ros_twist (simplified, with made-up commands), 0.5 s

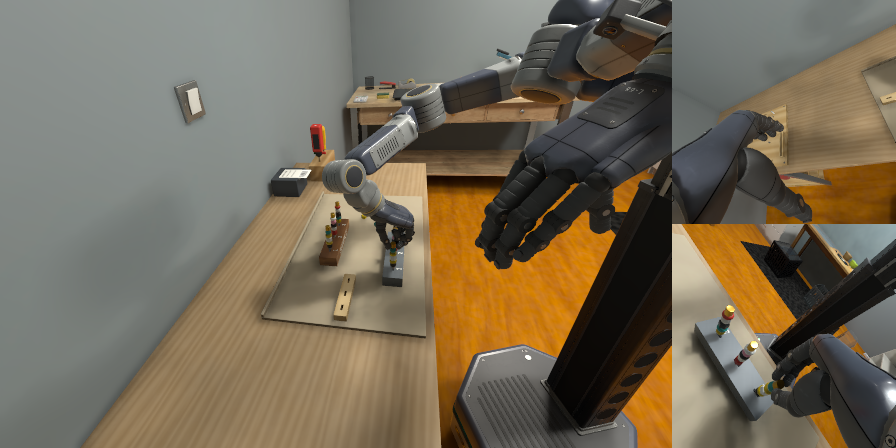R 473 -150 923, 0 -1 -100, -99 -10 1, 8, tips 15 35 125, 24 58 126, 6 58 125, -10 40 66, -21 39 59. L 443 230 1207, 0 0 -100, -100 0 0, 96, tips 15 12 123, 21 -106 124, 4 -106 125, -13 -107 122, -28 -104 102. Base. Camera 669 457 1402, -9 -83 -55, -98 15 -8

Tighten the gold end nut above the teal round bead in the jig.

right_twist: {linear: {x: -0.002, y: -0.005, z: 0.001}, angular: {x: -0.01, y: -0.01, z: -1.57}}
right_gripper: {position: 0.001}
right_thumb: {thumb_x: 0.002, thumb_y: 0.014, thumb_z: -0.004}
right_index: {index_x: -0.001, index_y: -0.008, index_z: -0.001}
right_middle: {middle_x: 0.000, middle_y: -0.009, middle_z: -0.001}
right_ring: {ring_x: 0.000, ring_y: 0.000, ring_z: -0.002}
right_little: {little_x: 0.000, little_y: 0.000, little_z: 0.000}
left_twist: {linear: {x: 0.000, y: -0.001, z: 0.000}, angular: {x: 0.00, y: 0.00, z: 0.00}}
left_gripper: {position: 0.096}
left_thumb: {thumb_x: 0.000, thumb_y: 0.000, thumb_z: 0.000}
left_index: {index_x: 0.000, index_y: 0.000, index_z: 0.000}
left_middle: {middle_x: 0.000, middle_y: 0.000, middle_z: 0.000}
left_ring: {ring_x: 0.000, ring_y: 0.000, ring_z: 0.000}
left_little: {little_x: 0.000, little_y: 0.000, little_z: 0.000}
cmd_vel: {linear: {x: 0.000, y: 0.000}, angular: {z: 0.000}}
